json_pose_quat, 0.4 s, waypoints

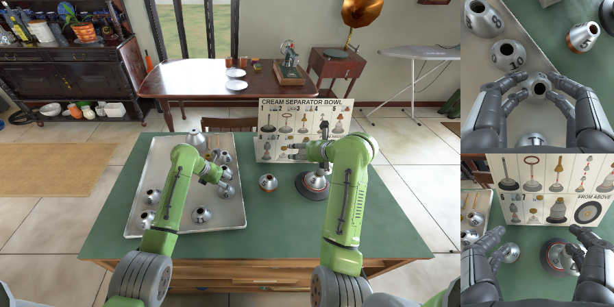R 598 -281 207, 71 2 -71, 3 -100 0, 104, tips 18 -60 147, 18 60 147, -18 58 147, -18 -58 147. L 569 24 66, 27 -44 -85, -59 -78 21, 30, tips 18 23 147, 18 -23 147, -18 -23 147, -18 23 147. Base. Camera 114 -1 694, 70 0 -72, 0 -100 0
{"right": {"position": [0.598, -0.281, 0.207], "rotation": [0.007, -0.923, -0.016, -0.383], "gripper": 0.104, "thumb": [0.018, -0.060, 0.147], "index": [0.018, 0.060, 0.147], "middle": [-0.018, 0.058, 0.147], "ring": [-0.018, -0.058, 0.147]}, "left": {"position": [0.569, 0.024, 0.066], "rotation": [0.178, 0.921, -0.283, 0.202], "gripper": 0.030, "thumb": [0.018, 0.023, 0.147], "index": [0.018, -0.023, 0.147], "middle": [-0.018, -0.023, 0.147], "ring": [-0.018, 0.023, 0.147]}, "base": [0.000, 0.000, 0.000]}

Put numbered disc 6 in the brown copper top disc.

{"right": {"position": [0.604, -0.184, 0.203], "rotation": [0.009, -0.923, -0.017, -0.384], "middle": [-0.018, 0.059, 0.146], "ring": [-0.018, -0.060, 0.147]}, "left": {"rotation": [0.177, 0.921, -0.283, 0.202]}}
